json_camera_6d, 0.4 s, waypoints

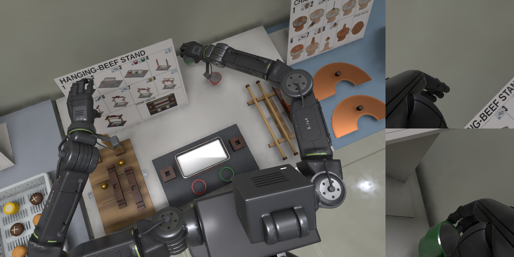R -10 -299 1099, -12 -2 99, -88 -46 -11, 49, tips 14 11 107, 22 72 106, 2 72 105, -10 84 102, -23 83 89. L -279 -84 732, -9 -34 94, 13 93 35, 81, tips 13 10 103, 18 -89 104, 3 -89 105, -11 -90 102, -24 -88 86. Base. Camera 1047, 0 -28 -96
{"right": {"position": [-0.010, -0.299, 1.099], "rotation": [-0.455, 0.890, -0.037, -0.883, -0.456, -0.112], "gripper": 0.049, "thumb": [0.014, 0.011, 0.107], "index": [0.022, 0.072, 0.106], "middle": [0.002, 0.072, 0.105], "ring": [-0.010, 0.084, 0.102], "little": [-0.023, 0.083, 0.089]}, "left": {"position": [-0.279, -0.084, 0.732], "rotation": [0.987, -0.157, 0.041, 0.133, 0.927, 0.350], "gripper": 0.081, "thumb": [0.013, 0.010, 0.103], "index": [0.018, -0.089, 0.104], "middle": [0.003, -0.089, 0.105], "ring": [-0.011, -0.090, 0.102], "little": [-0.024, -0.088, 0.086]}, "base": [0.000, 0.000, 0.000]}

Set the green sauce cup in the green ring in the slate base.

{"right": {"position": [0.083, -0.181, 1.018], "rotation": [0.046, 0.997, -0.068, -0.967, 0.028, -0.252], "gripper": 0.034, "thumb": [0.014, 0.026, 0.105], "index": [0.021, 0.065, 0.106], "middle": [0.002, 0.066, 0.104], "ring": [-0.010, 0.083, 0.102], "little": [-0.023, 0.083, 0.088]}, "left": {"position": [-0.278, -0.084, 0.731], "rotation": [0.987, -0.157, 0.043, 0.132, 0.927, 0.350], "gripper": 0.081, "thumb": [0.013, 0.010, 0.103], "index": [0.018, -0.089, 0.104], "middle": [0.003, -0.089, 0.105], "ring": [-0.011, -0.090, 0.102], "little": [-0.024, -0.088, 0.086]}, "base": [0.000, 0.000, 0.000]}
